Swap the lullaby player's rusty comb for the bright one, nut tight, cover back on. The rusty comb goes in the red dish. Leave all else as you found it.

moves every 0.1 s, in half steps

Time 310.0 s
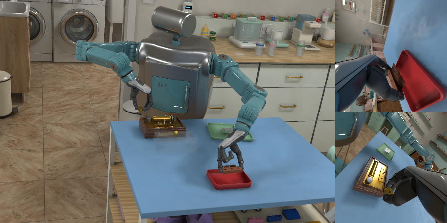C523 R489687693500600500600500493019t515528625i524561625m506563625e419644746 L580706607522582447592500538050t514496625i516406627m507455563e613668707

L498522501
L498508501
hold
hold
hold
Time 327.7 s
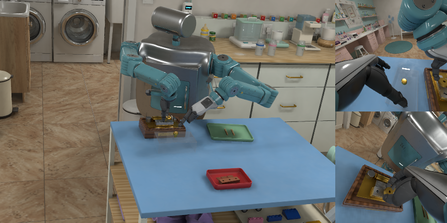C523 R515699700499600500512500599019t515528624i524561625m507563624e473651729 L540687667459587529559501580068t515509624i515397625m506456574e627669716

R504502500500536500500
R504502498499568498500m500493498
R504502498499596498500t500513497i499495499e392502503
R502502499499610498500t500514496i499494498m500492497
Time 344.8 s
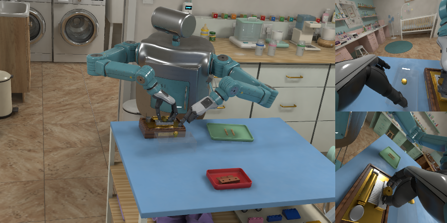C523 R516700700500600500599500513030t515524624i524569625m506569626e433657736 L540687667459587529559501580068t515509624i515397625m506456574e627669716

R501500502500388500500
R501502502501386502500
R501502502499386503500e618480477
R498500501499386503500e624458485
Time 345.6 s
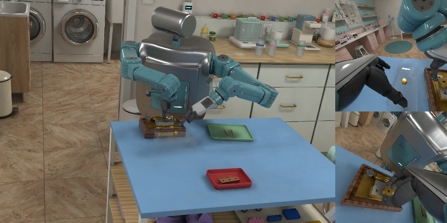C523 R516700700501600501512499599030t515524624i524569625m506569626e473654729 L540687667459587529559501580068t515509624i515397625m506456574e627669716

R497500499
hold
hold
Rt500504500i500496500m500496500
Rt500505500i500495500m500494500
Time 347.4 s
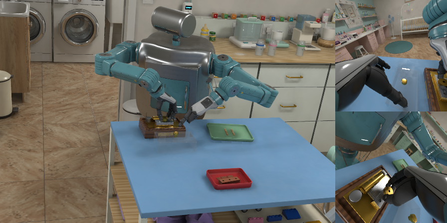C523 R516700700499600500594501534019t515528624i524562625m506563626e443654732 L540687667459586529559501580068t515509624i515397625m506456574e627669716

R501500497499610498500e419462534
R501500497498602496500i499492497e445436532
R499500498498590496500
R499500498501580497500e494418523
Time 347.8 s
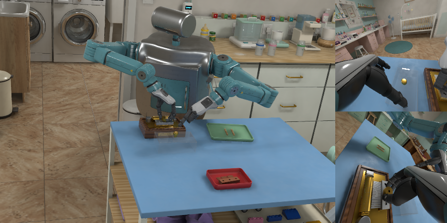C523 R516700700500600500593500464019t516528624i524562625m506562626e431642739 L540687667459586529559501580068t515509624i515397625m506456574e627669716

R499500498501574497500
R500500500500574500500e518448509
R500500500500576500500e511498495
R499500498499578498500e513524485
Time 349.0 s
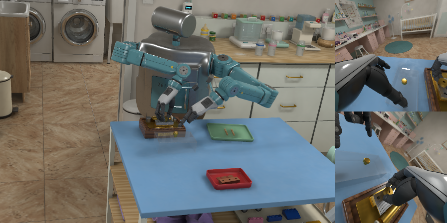C523 R516700699501600500427500432019t514528625i524561625m506562626e463639730 L540687667459587529559501580068t515509624i515397625m506456574e627669716

hold
R500500500501502502500
hold
hold
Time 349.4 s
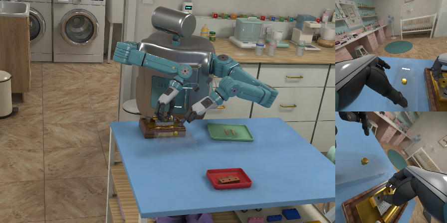C523 R516700699500600500425499433019t514528624i524561625m506562626e465639730 L540687667459587529559501580068t515509624i515397625m506456574e627669716

hold
R498500501500496500500t502509498i499497499m500496498
R498500501500494500500t499500500i500499500m500499500
R500500500500488500500t500499500i500501500m500501500
R500500500500478500500t500499500i500501500m500502500
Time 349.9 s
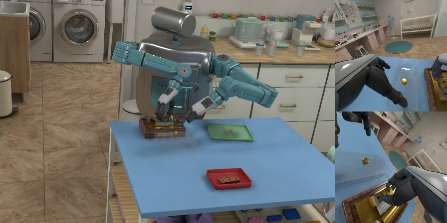C523 R516700699500600500429499430022t514526625i524562625m506563626e464639730 L540687667459586529559501580068t515509624i515397625m506456574e627669716

R500500500502442499500t500499500i500502500m500502500e447508502
R502500499502408499500t499498500i500503500m500503500
R500500500499390498500t500496500i500505500m500505500
R501500502499386498500t500498499
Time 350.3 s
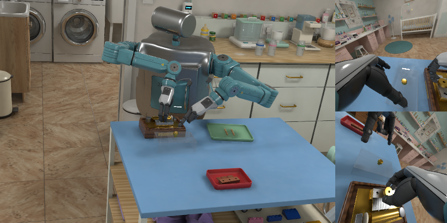C523 R516700699500600500479500402028t514524625i524566625m506567626e449640732 L540687667459586529559501580068t515509624i515397625m506456574e627669716

R501500502500386500500t501500499i500503500
R501500502500388500500
R501500502502394499500t501501500m500500499
R500500500501404497500
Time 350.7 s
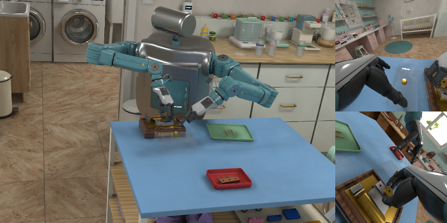C523 R516700700499600500557501418030t515524624i524569625m506569626e432645738 L540687667459586529559501580068t515509624i515397625m506456574e627669716

R499500498501410497500
R499500498499412498500
R500500500500412500500
R501500502500406500500
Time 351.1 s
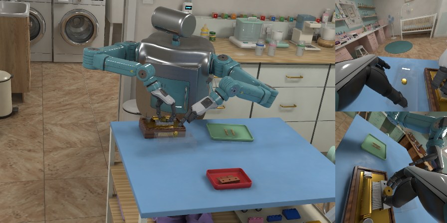C523 R516700700500600500595500469030t515524624i524569625m506569625e429652738 L540687667459587529559501580068t515509624i515397625m506456574e627669716

R501500502500398500500
R500502500500394500500
R500500500500390500500
R501500502501386502500
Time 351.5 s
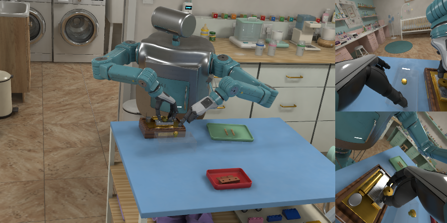C523 R516700700501600500590499544030t515524624i524569625m506569625e443660732 L540687667459587529559501580068t515509624i515397625m506456574e627669716

R501502502499384503500e622476475
R498502501499386503500e624458485
R497498499499388503500
R498498501499420503500
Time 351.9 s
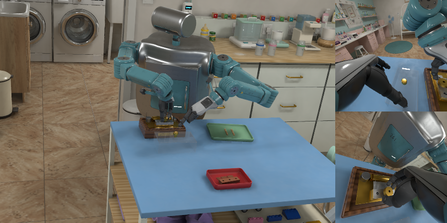C523 R516700700501600501528499596030t515524624i524569625m506569625e468655728 L540687667459587529559501580068t515509624i515397625m506456574e627669716

R500500500499464503500
R497500499497490504500
hold
hold
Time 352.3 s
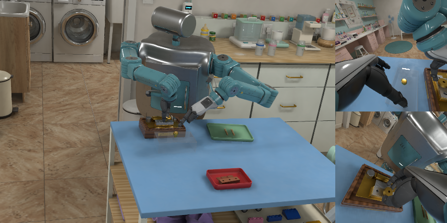C523 R516700700500600500512499599030t515524624i524569625m506569625e473654729 L540687667459587529560501580068t515509624i515397625m506456574e627669716

Rt500504500i500496500m500496500
hold
Rt500504500i500496500m500496500
Rt500499500i500496500m500496500
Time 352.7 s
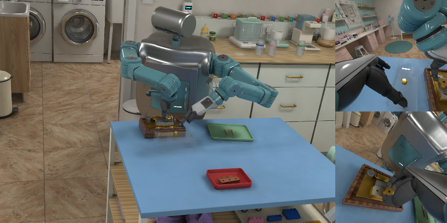C523 R516700700500600500512500599024t515526624i524565625m506565625e473654729 L540687667459586529559501580068t515509624i515397625m506456574e627669716

R500500500i500496500m500496500
Ri500496500m500496500
Rt500501500i499499500m501500500
Rt500507499i499498499m500498499
Rt501513497i499495498m500495498
R500500500500502500500t501516496i499493498m500493497
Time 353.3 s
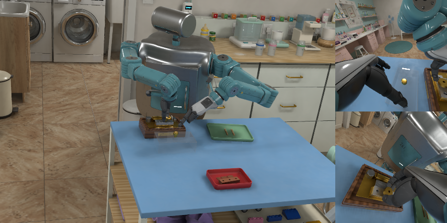C523 R516700700500600500512500599021t515527624i524562625m506563625e474654729 L540687667459587529559501580068t515509624i515397625m506456574e627669716

R500500500500534500500m500493497e463488498
R502500499500580500500t501512497
R502502499500608500500t501511497m499494498
R502500499499616498500t501512497m499493497e369502514
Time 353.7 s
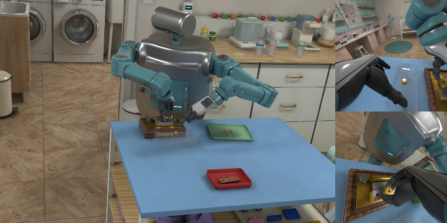C523 R516700700499600500556501583019t515528624i524561625m507563625e459654729 L540687667459587529559501580068t515509624i515397625m506456574e627669716

R501500497499618498500t501514496i498492497m499492497
R501500497499618498500e387478534
R501500497501614497500
R500500496498606496500e435448535
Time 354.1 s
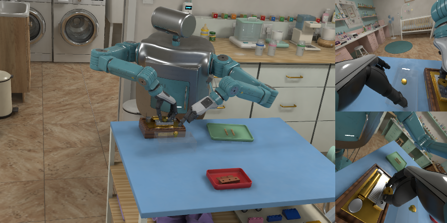C523 R516700700499600500599501512019t515528624i524561625m506562625e436649735 L540687667459586529559501580068t515509624i515397625m506456574e628669716

R500500496498594496500e459426534
R499500498498582496500
R498500496499574498500
R498500496500570500500
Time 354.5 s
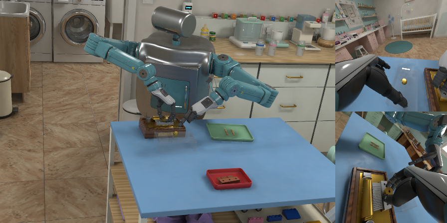C523 R516700700500600500588500452019t516528624i524561625m506562625e432633741 L540687667459586529559501580068t515509624i515397625m506456574e627669716

R499500498500570500500e518464504
R499500498500570500500e507510492 Le500502500
R498500496499572498500e508540480
R499500498500586500500
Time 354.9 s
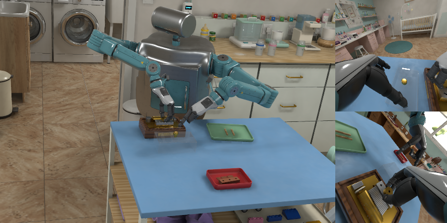C523 R516700700500600500552500415019t516528624i524561625m506562625e435632739 L540687667459587529560501580068t515509624i515397625m506456574e627669716

R499500498500604500500t499514496i499493498
R499500498500614500500
R496500497498618501500
R497500499498618501500e597524474
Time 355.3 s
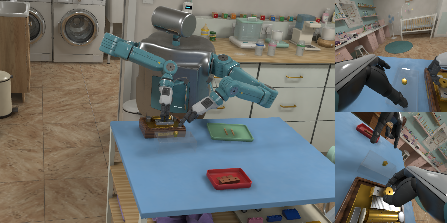C523 R516700699501600501475501403019t514527624i524561625m506562625e452632734 L540687667459587529559501580068t515509624i515397625m506456574e627669716

R497500499498616501500e585558473
R496500502500582500500
R496500502501536502500
hold
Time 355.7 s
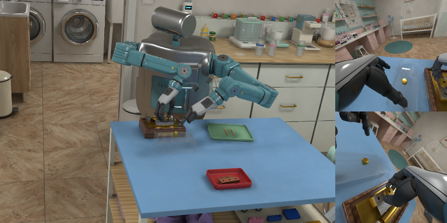C523 R516700699501600500426500433019t513527624i524560625m506562625e464640730 L540687667459587529559501580068t515509624i515397625m506456574e627669716

hold
R498500501500496500500t502513497
R498500501500492500500t501506499i500498499m500497499
R498498501500486500500t500499500i500501500m500501500
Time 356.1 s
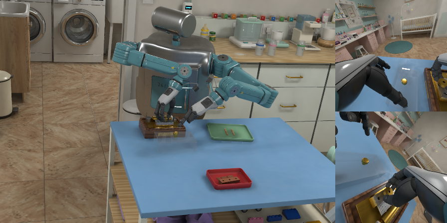C523 R516700699500600500427500432020t514527624i524561625m506563625e464640730 L540687667459586529559501580068t515509624i515397625m506456574e627669716

R498500501500476500500i500501500
R500500500500442500500t499499500i500501500m500502500e450506503
R500500500500408500500t499498500i500502500m500502500
R501500502500390500500t499498500i500503500m500503500e400516514
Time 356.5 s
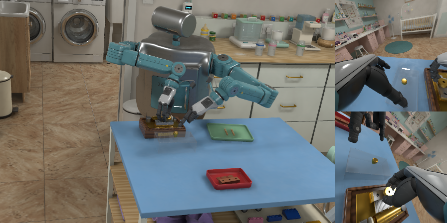C523 R516700699500600500459500409024t514525624i524563625m506565625e454640731 L540687667459586529559501580068t515509624i515397625m506456574e627669716

R501500502500386500500
R501500502500384500500t500499500i500504500m500503500
R501500502500386500500t501501500i500504500e412518530
R500500500499394498500
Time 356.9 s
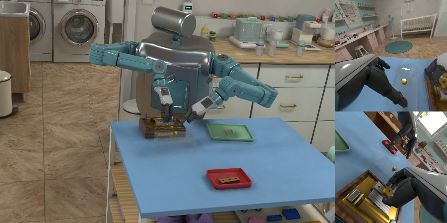C523 R516700700499600500540501408029t514523624i524567625m506568625e435644736 L540687667459587529559501580068t515509624i515397625m506456574e627669716

R500500500501404497500t501501500m501501500
R500498500501408497500
R500498500499410498500t501500500
R500500500500412500500
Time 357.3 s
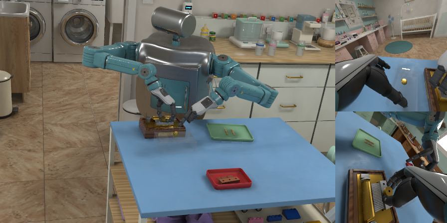C523 R516700700500600500589500455029t515524624i524569625m507569625e428650739 L540687667459587529559501580068t515509624i515397625m506456574e627669716

R500500500500408500500
R500500500500400500500
R500502500500394500500
R501500502500388500500
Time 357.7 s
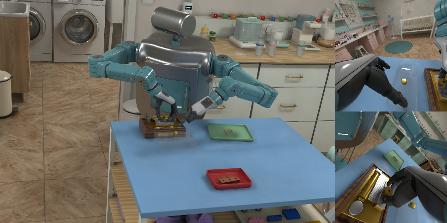C523 R516700700500600500597500524030t515524624i524569625m507569625e438659734 L540687667459587529559501580068t515509624i515397625m506456574e627669716

R501500502501386502500
R499502503501386502500e620476476
R498500501499386503500e624458485
R497498499496386502500
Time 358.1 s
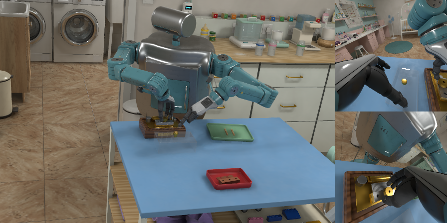C523 R516700700501600501547499588030t515524624i524569625m507569625e462656728 L540687667459587529559501580068t515509624i515397625m506456574e627669716

R499500498499418503500
R499500498500464504500
hold
hold
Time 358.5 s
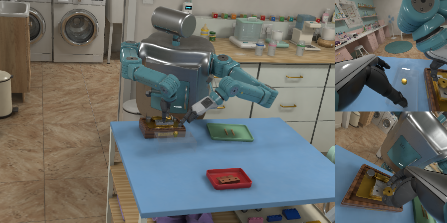C523 R516700700500600501512499599030t515524624i524569625m507569625e474655729 L540687667459587529560501580068t515509624i515397625m506456574e627669716

R500500500498500501500
hold
Rt500503500i500497500m500496500
Rt500504500i500496500m500495500
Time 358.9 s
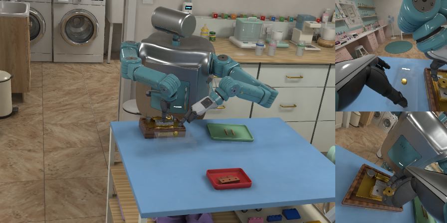C523 R516700700500600500512500599028t515525624i524568625m507568625e473654729 L540687667459587529559501580068t515509624i515397625m506456574e627669716

Rt500504500m500495500
Rt500499500i500496500m500495500
Ri500496500m500495500
Ri500496500m499500500
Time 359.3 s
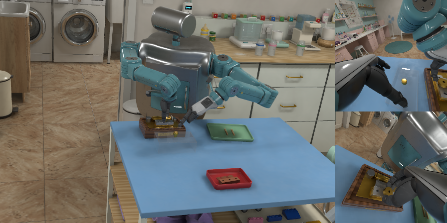C523 R516700700500600500512500599023t515524624i524562625m507563626e473654729 L540687667459587529559501580068t515509624i515397625m506456574e627669716

Ri500496500m500501499
Ri500498500
Rt500505499i499499499m500496499
Rt501508499i499498499m500494499
R499500498500514500500t501508499i499497499e487488500
R502500499498556501500t501509498i499496499m500495498e439484499
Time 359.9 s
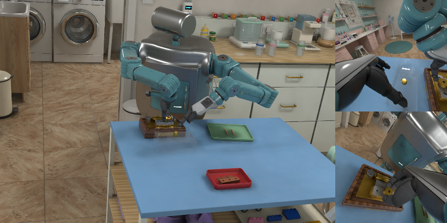C523 R516700700500600500516500599021t515526624i524561625m507562625e472654729 L540687667459586529559501580068t515509624i515397625m506456574e627669716

R502502499498596501500t501510498i499495499m499494498
R500502500501616497500t500511497i499494498m499493497
R499500498501618497500t500512497i499493498m499492497
R501500497499618498500t501514497e381488530
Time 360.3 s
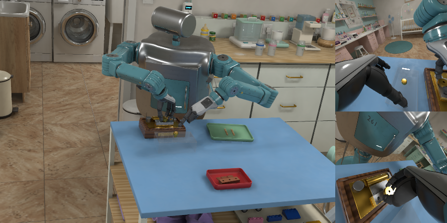C523 R516700700499600500580501561019t515527624i524561625m506562625e448654730 L540687667459586529559501580068t515509624i515397625m506456574e627669716

R501500497499616498500m500491497
R499500498500606496500t501514496e420452538
R499500498500598496500
R499500498499588498500
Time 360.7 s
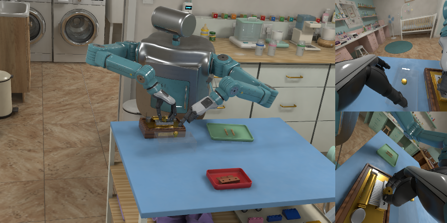C523 R516700700499600500599501486019t515528624i524561625m507562626e432644738 L540687667459586529559501580068t515509624i515397625m506456574e627669716

R499500498499576498500
R499500498501570497500
R500500500499570498500
R500500500500572500500e518476500 Le499500498
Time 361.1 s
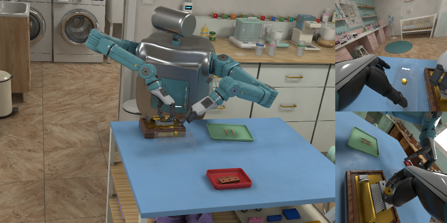C523 R516700700500600500578500437019t515528624i524561625m507562626e434629741 L540687667459586529559501580068t515509624i515397625m506456574e627669716

R500500500500574500500e508528485
R499500498500582500500e516546474
R499500498500596500500
R499500498500610500500e582494472
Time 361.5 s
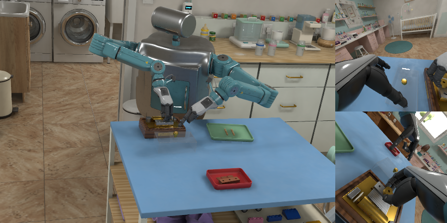C523 R516700699500600500528500404019t515527624i524561625m507562626e439634737 L540687667459587529560501580068t515509624i515397625m506456574e627669716

R499500498499616498500
R499500498499618498500
R499500498500618500500e594540473
R500500500501602502500e578558477
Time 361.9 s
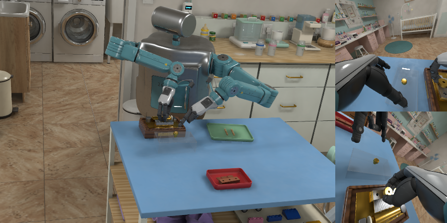C523 R516700699501600500446500416019t515527624i524560625m507561625e459636731 L540687667459587529559501580068t515509624i515397625m506456574e627669716

R499500503501560502500
hold
Rt501511498i499496499m499493497
R500500500
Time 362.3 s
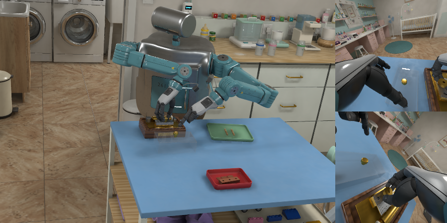C523 R516700699500600500426500433019t515527624i524561625m506561626e464641730 L540687667459587529559501580068t515509624i515397625m506456574e627669716

Rt500507498i499497499m500496498
R500500500500498500500t500502500i500499500m501499500
R500500500500492500500t500499500i500501500m501501500
R500500500500486500500t500499500i500501500m500501500
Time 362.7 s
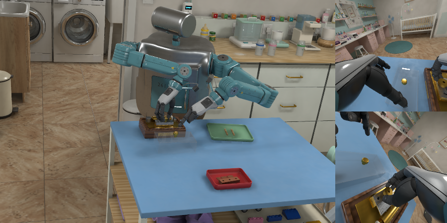C523 R516700699500600500427500431022t515525625i524562626m507562626e464641730 L540687667459587529559501580068t515509624i515397625m506456574e627669716

R500500500500472500500t500498500i500502500m500502500
R502500499500436500500t500498500i500502500m500502500
R502500499502402499500t500497500i500504500m500504500e415488513
R501500502502388499500t500499500
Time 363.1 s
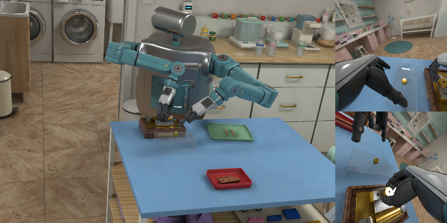C523 R516700699500600500464500407027t515523624i524564626m507565626e453639731 L540687667459586529559501580068t515509624i515397625m506456574e627669716

R501500502500388500500t500501500i500504500m500504500
R501500502500388500500i500503500e403514529
R501500502501390497500
R500500500501400497500e439508526
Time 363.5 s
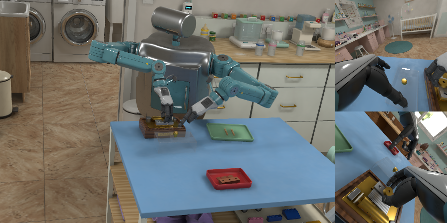C523 R516700700499600500543501410030t515524624i524568626m507569626e434642737 L540687667459586529559501580068t515509624i515397625m506456574e627669716

R500500500499410498500
R500498500499416498500
R499498498502418499500
R499500498502418499500e505530493
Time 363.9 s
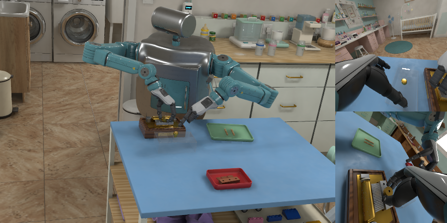C523 R516700700500600500589500453030t515524624i524569626m507569626e429646739 L540687667459587529559501580068t515509624i515397625m506456574e627669716

R500502500500414500500
R501500502500406500500
R501502502500398500500
R500500500500392500500
